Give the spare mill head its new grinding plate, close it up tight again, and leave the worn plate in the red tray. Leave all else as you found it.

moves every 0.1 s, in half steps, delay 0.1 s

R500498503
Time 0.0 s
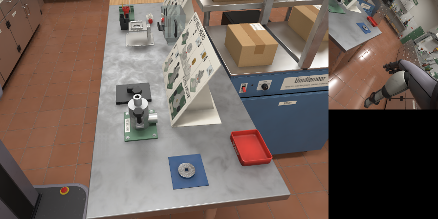C543 R416626278500600500600500505080t513490603i518589604m503590605r489590602e397530325

B500499504
B501498514
B501495528
R501500501 B502493541
B503491553
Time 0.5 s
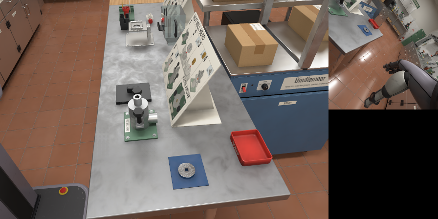C543 R422626281500600500599500511080t513490603i518589604m503590605r489590602e399530326

B504489563
B504488570
B504488574
B504488575
B504487574
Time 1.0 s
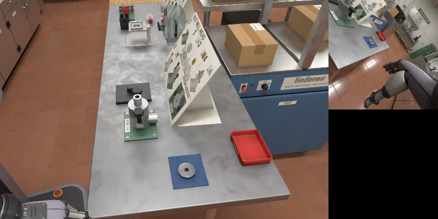C543 R447626298500600500594500535080t513490603i518589604m503590605r489590602e414530336

B504488570
B503489563
B503491554
B502493543
B502495530
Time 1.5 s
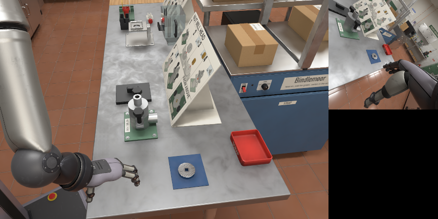C543 R468626320500600500582500557080t513490603i518589604m503590605r489590602e427530351

B501497515
hold
hold
hold
hold
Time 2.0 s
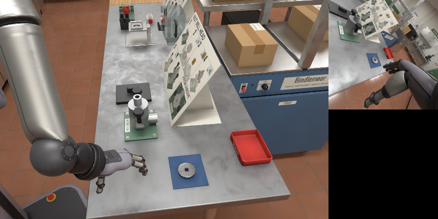C543 R470626323500600500581500559080t513490603i518589604m503590605r489590602e428530352

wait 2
Rr500498500
Ri501500500m501500500r500479500
Ri502500500r501454487
Rm502500500r502450465
Rr502468455
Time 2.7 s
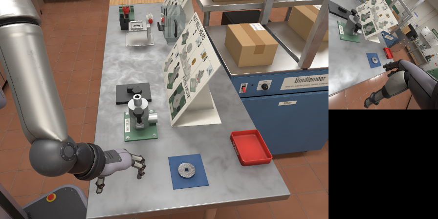C543 R470626323500600500581500559080t513490603i519589604m504590605r490566601e428530352

Rr501490469
Rr501499486
Rr500500495
hold
R501500504
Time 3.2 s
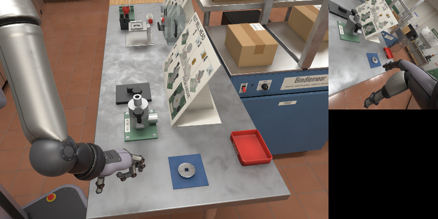C543 R470626323500600500581500559080t513489603i520589604m505590605r492534557e428530352

R505504512500502503500
R512510525500506506500e500500506
R520516539498510510500e498500510
R529522555498514513500e497498511
R532526571498518515500e496498517
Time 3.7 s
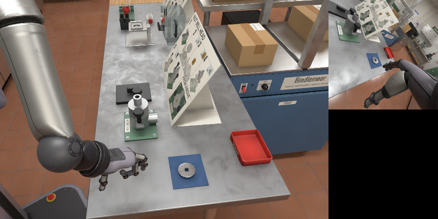C543 R471628326497600500582502557080t513489603i520589604m505590605r491534555e428530353

R537528588498522515500e495498521
R539528605495528515500e493498525
R537528621494530514500e492498529
R531528634494532511500e492498527
R519528645493528507500e493498522
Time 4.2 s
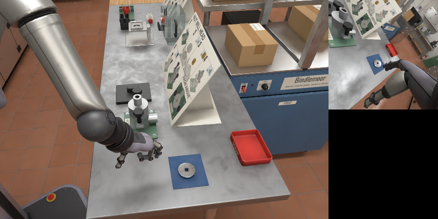C543 R479634343486599499589513543080t513489603i520589604m505590605r491534555e427530358

R508524653493524504500e495498513
R495518657492520500500e496498504
R485510655492520494500e500500494
R480500644493526490500e508502485
R479492622496536487500e517508474
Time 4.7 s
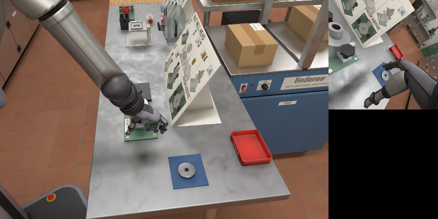C543 R481639373482598496595518527080t513489603i520589604m505590605r491534555e426530361

R480486594496544487500e526512466
R480480570499550487500e530518464
R481474550499554487500e530518464
R480466537499552487500e530520464
R480460529499550487500e527520467
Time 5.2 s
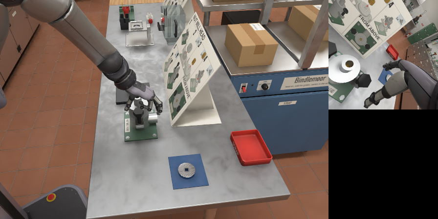C543 R477636393490600498599510493080t513489603i520589604m505590605r491534555e432533354

R481458520500544489500e524518470
R482460513500538489500e520516474
R484462509500532492500e515514478
R486466505500526492500e512512484
R490474504500520494500e508508488
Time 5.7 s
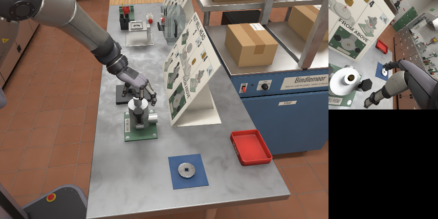C543 R474629396498600500594502466080t513489603i520589604m505590605r491534555e436536349

R493484501e506506492
R496492501e503504497
Re501502499
hold
hold
hold
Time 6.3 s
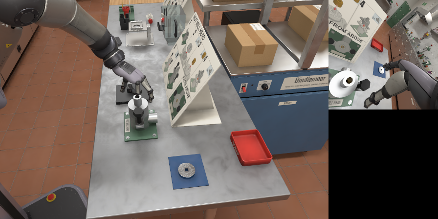C543 R473626396500600500591500459080t513489603i520589604m505590605r491534555e436536347

hold
R497496503
hold
hold
R497498503
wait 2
R497506500t500502501i500497501m500498500
R497514500t500510501i500487501m500490500
R497520500t500511501i500486501m500488500
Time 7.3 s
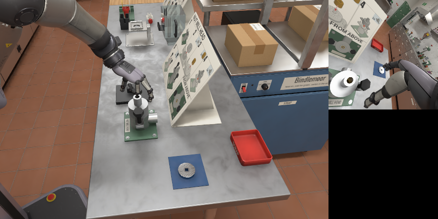C543 R473626397500600500591500459080t513490603i520588604m505589605r491534555e436536348

R499522501499500499500t500513500i500489500m500488500
R499522501t500512500i500491500m500488500
R497520500t500506500i500496500m500495500
R497520500t500505500i500496500m500495500
R497522500t500506500i500499500m500498500
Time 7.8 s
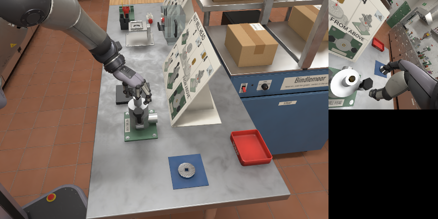C543 R473631397500600500591500459051t513507604i520570606m505572605r491534555e438538350

R497522500t501515499i500495500m500494499r500500499
R497522500t500505500i500498500m500497500r500499500
R499522501t500497500i500500499m500499500r500500501
R499522501m500501500r500500501
R499530501i500501500m500501500
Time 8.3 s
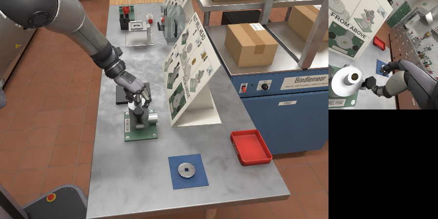C543 R473635396500600500591500459041t513514604i520568605m505568605r491534555e440540353

R499538501
R499542501
R499542501t500499500
R499528501
hold
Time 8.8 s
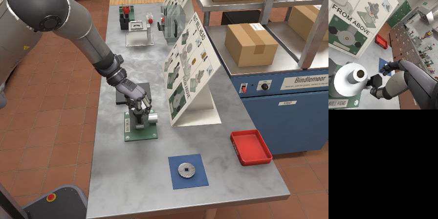C543 R473643397500600500591500459045t513511604i520568605m505568605r491534556e442544357

R497504500
Rt500505500i500496500m500496500
Rt500512500i500488500m500488500
Rt500503500i500496500m500496500
Rt501512498i500495499m500495499r500500499
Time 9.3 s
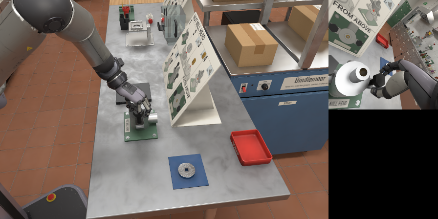C543 R473644396500600500591500459032t513517605i520561606m505561605r491534556e443544357

Rt502525492i499489497m499489496r500500497
Rt504539483i498480494m499481493
Rt505538481i498479493m499480492
Rt505538480i498478492m499479491r500500498
Rr500500498
Rt504535483i498480494m500481492r500500498
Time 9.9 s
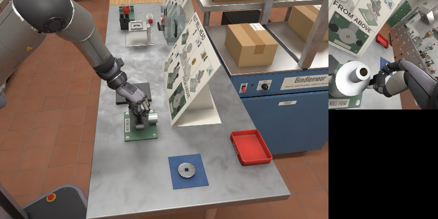C543 R473644397500600500591500459025t513522604i520559605m503559605r491534552e443544357

Rt504532486i498483495m501483494r500500498
Rt503528489i498485496m501485495r500500498
Rt502525491i498487497m500487496r500501498
R499498501500484500500t501520493i498489497m500490496r500501498
R497498500500454500500t501518495i499490498m500491497
R497498500500426500500t501517495r500501499
R497498500500408500500r500501499
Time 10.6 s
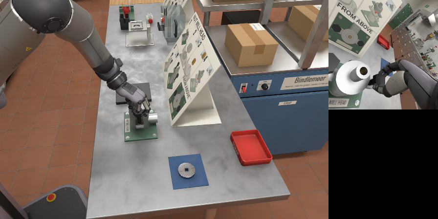C543 R473644396500600500594500467026t513521604i519559605m505559605r491535548e443543355

R497498500500414500500t500509498i499495499m500496499
R497498500500434500500t500501500i499500500m499500500r500499500
R501498501500460500500t500499500i500502500m500502500r500499501
R508500503t500498500i500503500m500503500
R515500505t499497500i500504500m500504500
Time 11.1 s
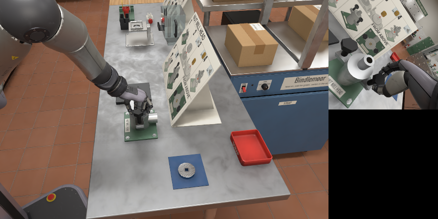C543 R473644396500600500598500519030t514518605i519561605m505561605r491535548e442542344

R524500505t499492500i500508500m500508500r500500502
R524500500499498499500t499491499i500506500m500506500r500499504
R520502490t498495499r500499505
R519502482500498500500r500499505
R525500483501498499500t497503500
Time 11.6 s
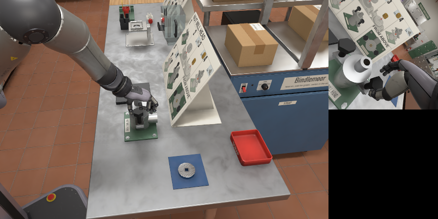C543 R477644396500600499598500521051t514504604i519568605m505568605r491534553e442543344

R530500489501496499500t497505500r500500502
R534500501t498506500
R532500514500496500500t499508500e507508507
R526498525t501509501
R516498532500498500500t503509501
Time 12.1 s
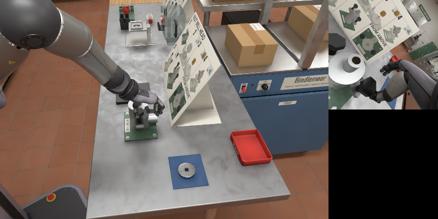C543 R483645395500600500597500524050t508505604i519568605m505568605r491534555e443544343

R504498537500498500500t506508501
R491500538500498500500t508506500
R479500536500498500500t510502500
R469500526500498500500t510497501
R461500514500498500500t508493501
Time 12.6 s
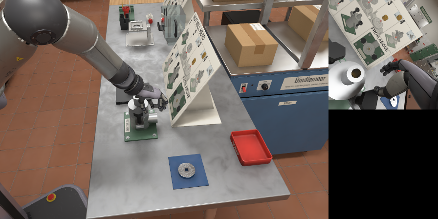C543 R484644400500600500597500526036t510519603i519568605m505568605r491534555e443544348

R462502500500498500500t505490501
R464502487500498500500t501489501
R471502478500496500500t498488501
R480500469t495489500
R493500469500496500500t493492500
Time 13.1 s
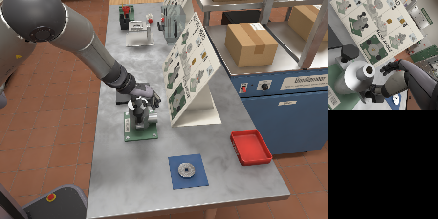C543 R477645400500600500596500528045t521511605i519568605m505568605r491534555e442543346

R503500468t492495500
R514500474500496500500t491499500
R523498481t491503499
R530498491500496500500t493505499
R531498504t495507500
